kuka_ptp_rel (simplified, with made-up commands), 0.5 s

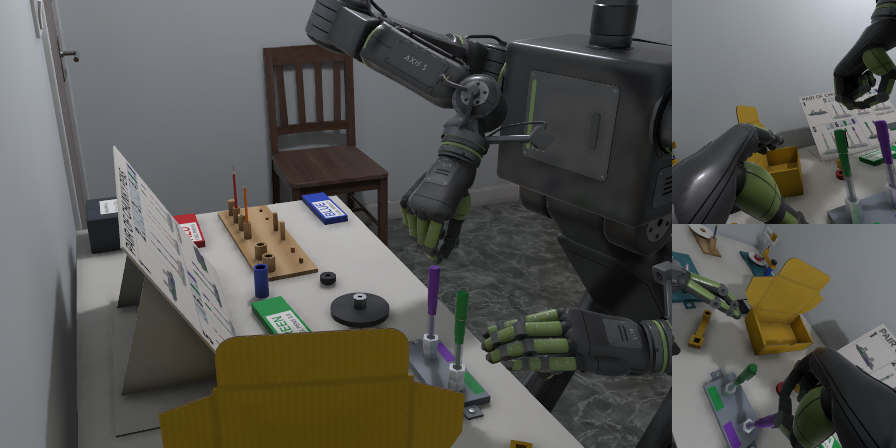R joints 112 15 -105 123 65 -74 99, 384 39 180, 0 0 -100, 96 27 0, 0, tips 16 41 105, 20 50 107, 7 45 63, -11 43 56, -22 42 51. L joints -14 13 23 127 83 -57 -26, 397 200 122, 42 -67 -61, -74 14 -66, 96, tips 15 12 123, 21 -106 124, 4 -106 125, -13 -107 122, -28 -104 102. Torso joints 393. Base. Camera 967 656 600, -51 -76 -40, -83 56 -1

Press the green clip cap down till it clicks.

R: PTP_REL {A1 -2.46, A2 -8.32, A3 -0.32, A4 -9.06, A5 -0.57, A6 0.66, A7 -0.12}
R: GRIP(0.1)
R: SET_thumb({thumb_x 0.4, thumb_y 0.7, thumb_z 0.0})
R: SET_middle({middle_x 0.0, middle_y 1.3, middle_z -1.3})
L: PTP_REL {A1 0.01, A2 -0.03, A3 -0.13, A4 0.17, A5 -0.25, A6 0.04, A7 0.18}
